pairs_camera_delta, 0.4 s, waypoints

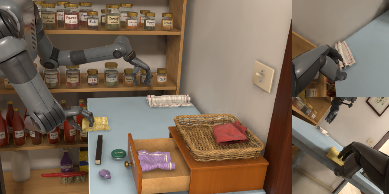R -270 126 1391, 53 74 40, 82 -57 -3, 36, tips 17 21 123, 26 74 125, 6 74 125, -15 71 121. L -22 -74 1588, -4 93 35, -96 6 -28, 40, tips 16 -19 123, 26 -75 125, 6 -76 125, -15 -76 121. Base. Camera 630, 4 -93 -36

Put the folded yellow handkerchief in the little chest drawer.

R: position x=+10 y=-3 z=+1 rotation rx=+0.1 ry=+0.0 rz=+0.0 grip=-12 thumb thumb_x=+0 thumb_y=+4 thumb_z=+0 index index_x=-1 index_y=-8 index_z=+0 middle middle_x=+0 middle_y=-8 middle_z=+0 ring ring_x=+0 ring_y=-6 ring_z=+0 | L: position x=+0 y=+0 z=+0 grip=+1 thumb thumb_x=+0 thumb_y=+0 thumb_z=+0 index index_x=+0 index_y=+0 index_z=+0 middle middle_x=+0 middle_y=+0 middle_z=+0 ring ring_x=+0 ring_y=+0 ring_z=+0 | base forward=+0 left=+0 turn_left=+0.0
